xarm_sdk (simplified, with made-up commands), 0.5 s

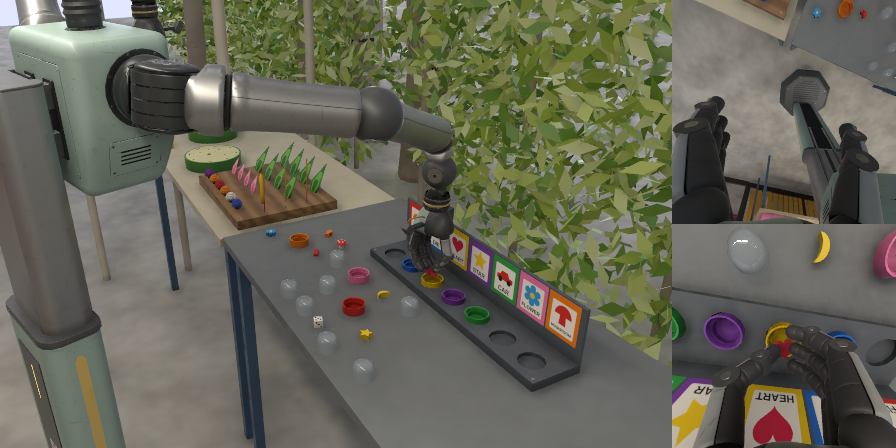R 620 -357 70, -2 2 -100, 4 100 2, 9, tips 0 -13 144, 23 11 146, 0 14 147, -23 10 146. L 300 262 460, -1 -1 -100, 1 -100 1, 126, tips 0 76 145, 23 -74 147, 0 -74 147, -23 -74 147. Base. Camera -397 -1148 780, 61 67 -43, 73 -68 -2
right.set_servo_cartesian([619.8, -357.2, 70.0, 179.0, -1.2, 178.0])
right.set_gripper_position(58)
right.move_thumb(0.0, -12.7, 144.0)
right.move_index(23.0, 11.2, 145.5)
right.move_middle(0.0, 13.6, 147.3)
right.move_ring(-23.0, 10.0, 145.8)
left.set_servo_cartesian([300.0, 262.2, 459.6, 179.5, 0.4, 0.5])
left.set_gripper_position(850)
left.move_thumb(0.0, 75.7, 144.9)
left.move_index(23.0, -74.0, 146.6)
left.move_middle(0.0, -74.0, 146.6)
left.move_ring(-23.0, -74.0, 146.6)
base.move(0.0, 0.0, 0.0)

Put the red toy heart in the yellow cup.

right.set_servo_cartesian([621.6, -356.2, 66.3, 178.9, -0.8, 177.1])
right.set_gripper_position(0)
right.move_thumb(0.0, -9.8, 142.9)
right.move_index(23.0, 10.8, 145.4)
right.move_middle(0.0, 10.0, 146.1)
right.move_ring(-23.0, 9.7, 145.7)
left.set_servo_cartesian([299.7, 261.6, 459.8, 179.5, 0.4, 0.5])
base.move(0.0, 0.2, 0.0)
